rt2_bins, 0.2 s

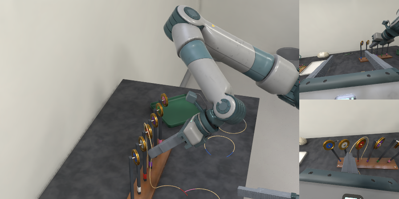R 606 -304 163, 59 -52 -62, -78 -58 -25, 0. L 628 41 228, 53 -84 -10, -84 -54 5, 128. Camera 1174 488 964, -49 -69 -54, -81 58 -1

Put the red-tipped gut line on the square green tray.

0 125 125 151 140 132 130 255 128 128 128 128 128 128 0
